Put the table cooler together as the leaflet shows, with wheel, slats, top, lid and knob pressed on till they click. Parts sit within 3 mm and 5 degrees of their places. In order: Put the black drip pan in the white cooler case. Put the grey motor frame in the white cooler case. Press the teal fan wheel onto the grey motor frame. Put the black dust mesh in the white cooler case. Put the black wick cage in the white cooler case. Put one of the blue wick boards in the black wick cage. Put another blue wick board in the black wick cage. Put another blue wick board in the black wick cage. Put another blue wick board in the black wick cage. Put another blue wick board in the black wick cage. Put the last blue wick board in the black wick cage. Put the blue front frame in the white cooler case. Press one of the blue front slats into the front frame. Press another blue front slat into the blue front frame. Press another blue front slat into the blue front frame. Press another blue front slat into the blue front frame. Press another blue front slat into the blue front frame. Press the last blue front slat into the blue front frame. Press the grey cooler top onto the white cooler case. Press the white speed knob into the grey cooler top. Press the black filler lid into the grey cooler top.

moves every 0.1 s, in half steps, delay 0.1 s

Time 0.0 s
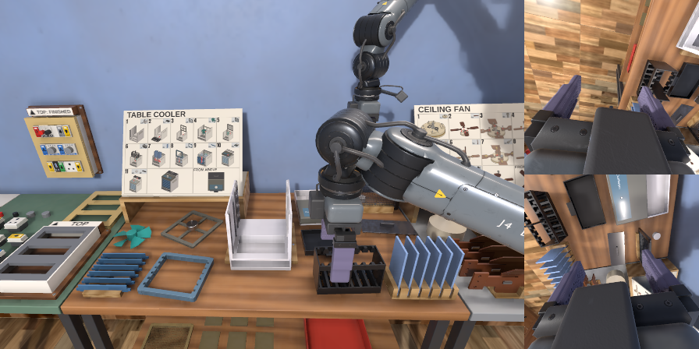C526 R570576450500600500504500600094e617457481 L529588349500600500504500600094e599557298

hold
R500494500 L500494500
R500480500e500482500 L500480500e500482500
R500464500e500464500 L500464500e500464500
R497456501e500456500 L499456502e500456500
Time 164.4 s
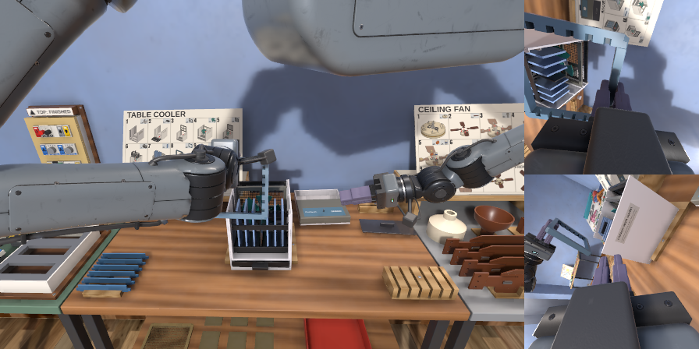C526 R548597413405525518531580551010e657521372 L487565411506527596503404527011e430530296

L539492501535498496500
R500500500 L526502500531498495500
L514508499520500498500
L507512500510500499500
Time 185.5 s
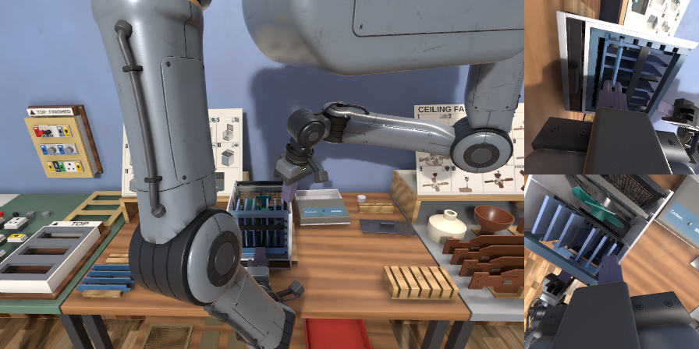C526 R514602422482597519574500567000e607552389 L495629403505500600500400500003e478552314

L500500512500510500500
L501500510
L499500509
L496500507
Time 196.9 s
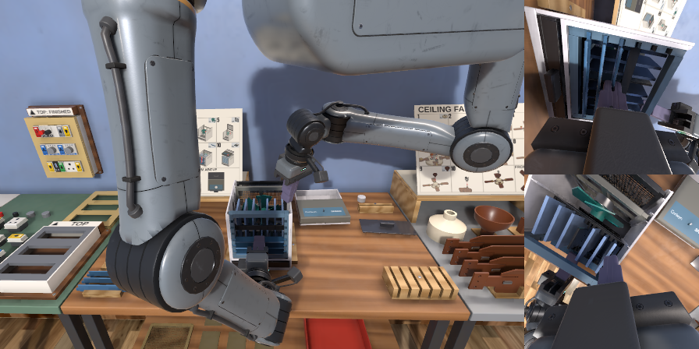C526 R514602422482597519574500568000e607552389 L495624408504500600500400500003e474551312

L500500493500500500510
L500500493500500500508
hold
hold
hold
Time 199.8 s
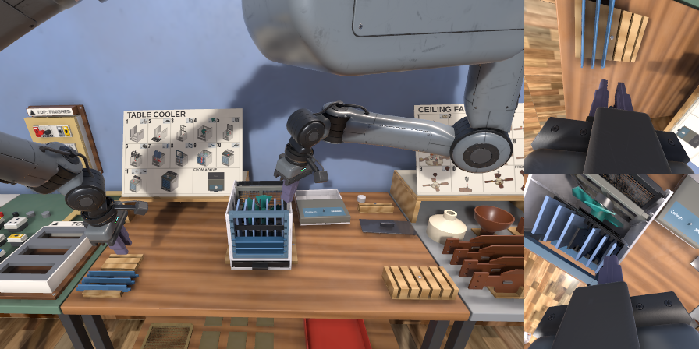C526 R514602422483597519574500567000e607552389 L404623400500597523504477597015e404514321

L435552514465500500500
L457552509469500500500
L481540505478502501500
L495528497487502502500
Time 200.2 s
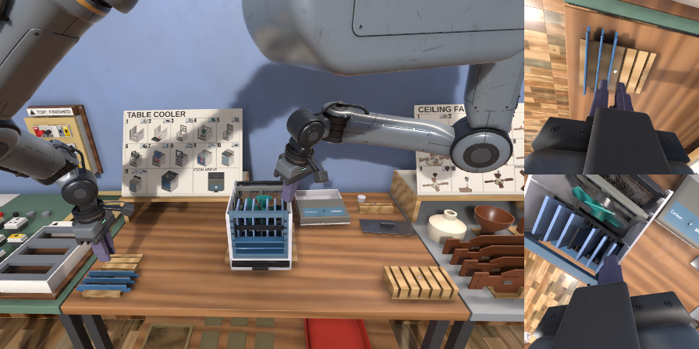C526 R514602422483597519574500568000e607552389 L394633402500600502504498600015e409522340

hold
hold
hold
L501538498
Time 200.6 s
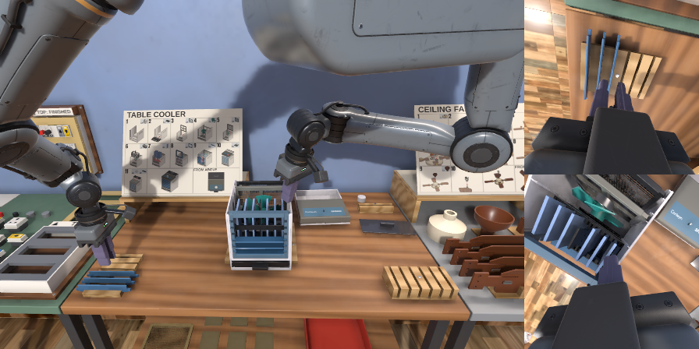C526 R514602422482597519574500568000e607552389 L393634402500600500505500600015e410523342

L501570498
L504564500
L500536500
L498516499
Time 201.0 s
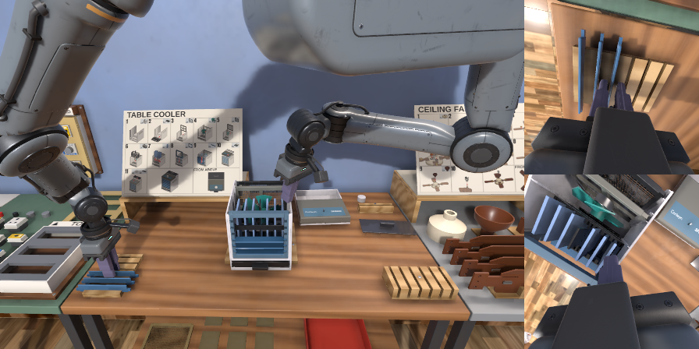C526 R514602422482597519574500567000e607552389 L394646402500600500505500600015e416528349

hold
hold
L499500497500500500485
hold
hold
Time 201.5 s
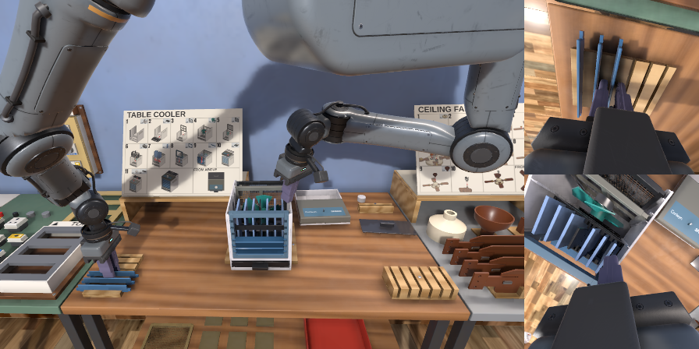C526 R514602422482597519574500567000e607552389 L393647402500600500505500600015e416529349

hold
hold
hold
hold
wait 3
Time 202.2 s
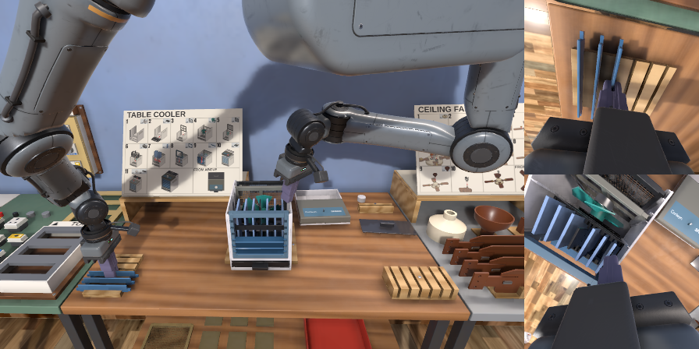C526 R514602422482597519574500567000e607552389 L393647402500600500505500600003e416529349

L500498500
L503484499503500499500
L506468499507500500500
L518454494519500500500
L536448487530500497500e463462388
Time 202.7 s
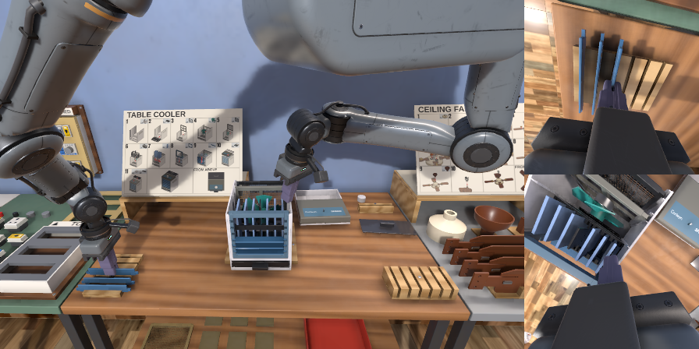C526 R514602422482597519574500568000e607552389 L394642402500600504505496600003e412526339

L555452480537500497500e469456382
L569460479539500498500e481456392
L582466477537500497500
L588468479537500497500
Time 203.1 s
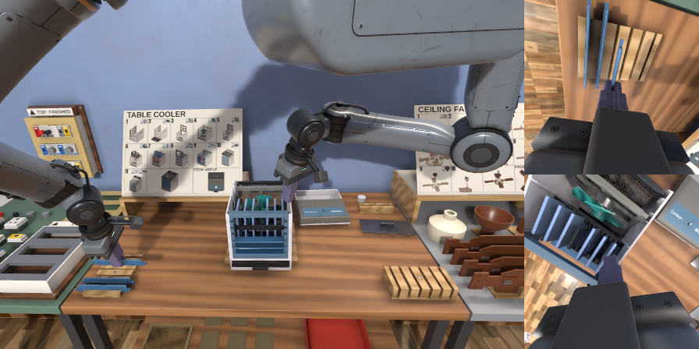C526 R514602422482597519574500568000e607552389 L407632398501595530504470595003e407516316

L591470478539500498500
L595472476539500498500
L597474475539500498500
L598476478539500498500
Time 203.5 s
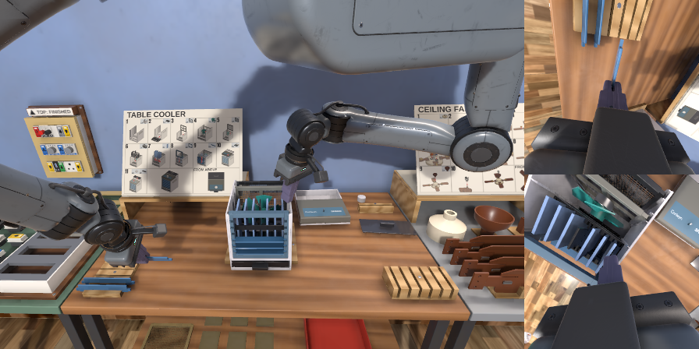C526 R514602422482597519574500567000e607552389 L427625393502584555504445583003e410513302

L598480482539498498500
L598484485539498498500e552540464
L601490489538500500500
L601494492538500500500
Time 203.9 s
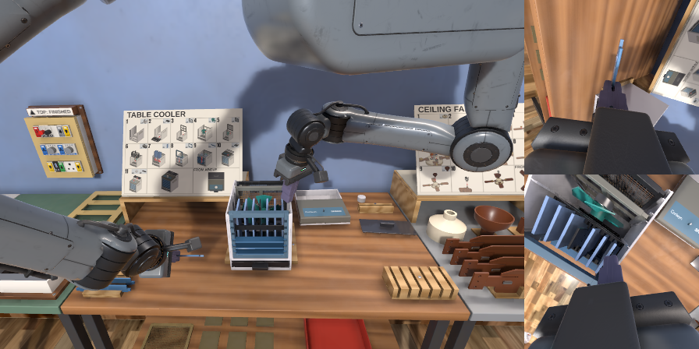C526 R514602422482597519574500567000e607552389 L449621390503565576502424565003e421520294

L605498496539500498500
L605502501539500498500
L602504506538500500500
L597502510536498499500e598560513
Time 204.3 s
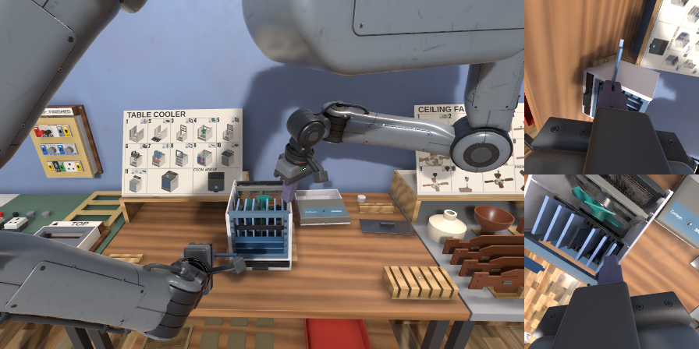C526 R514602422483597519574500567000e607552389 L471620390504540592501408540003e441534291

L593500517536500499500e598556525
L583498525536500499500e598552535
L566496538534500498500
L547496550532500498500
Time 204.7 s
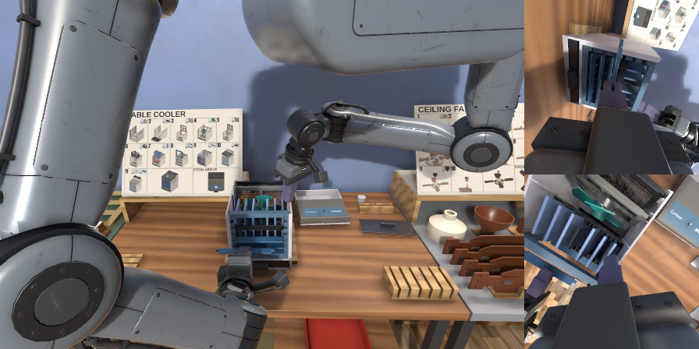C526 R514602422482597519574500567000e607552389 L490620394504513599500401513003e462545299

L524496541522500499500
L509498527510500499500
L500500512
hold
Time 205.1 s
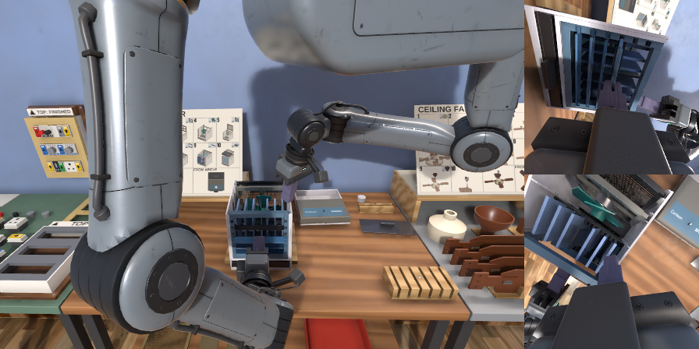C526 R514602422482597519574500567000e607552389 L495619402503500600500400500003e470549305

hold
hold
L501500503500506500500
L500500507500510500500
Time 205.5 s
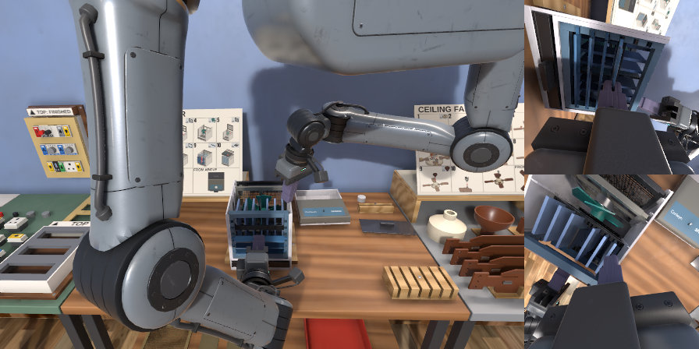C526 R514602422482597519574500567000e607552389 L495619403505500600500400500003e469549306

L498500511499508502500
L500500512
L499500509
L497500505
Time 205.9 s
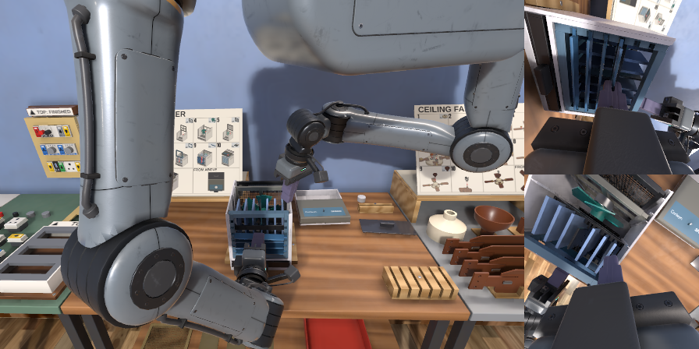C526 R514602422482597519574500567000e607552389 L495619405509500600500400500003e466549307

L499500506500496500500
L501500510500492500500
L503500518500492500500
L503500523
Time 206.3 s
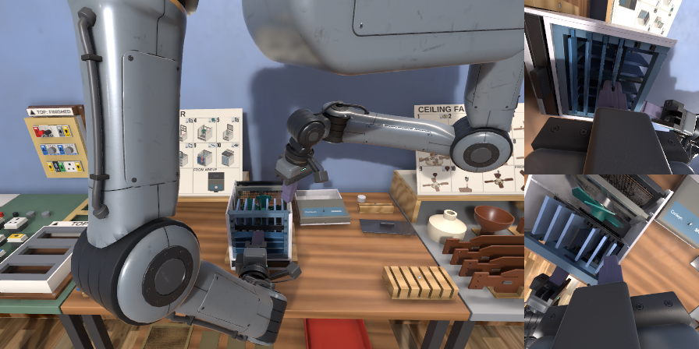C526 R514602422482597519574500567000e607552389 L495619407505500600500400500003e468550308

L501500522500498500500
L501500522
L500500507
L499500490
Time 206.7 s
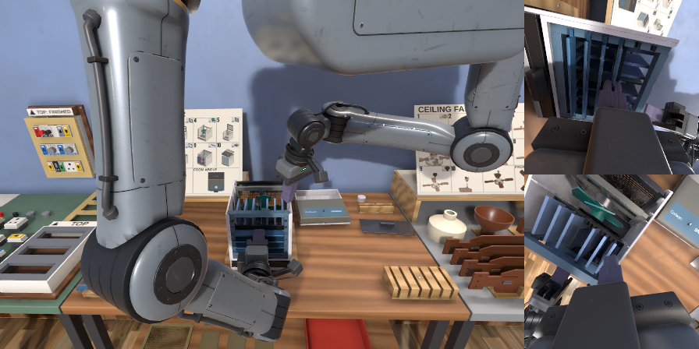C526 R514602422483596520574500568000e607552390 L495619409503500600500400500003e470550308

L499500486
hold
hold
L502500489500500500510
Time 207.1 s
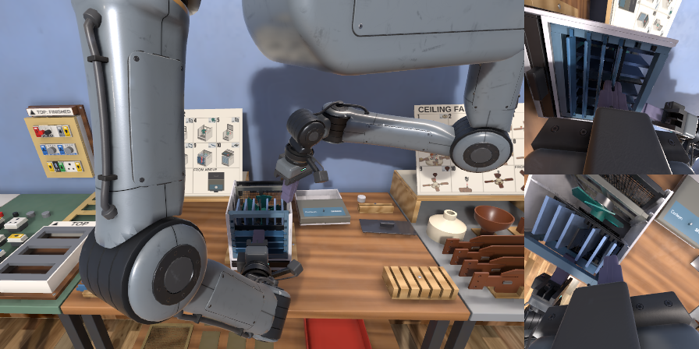C526 R514602422482597519574500568000e607552389 L495619408503500600500400500003e469550308

L500502488500500500508
hold
L500502488
hold
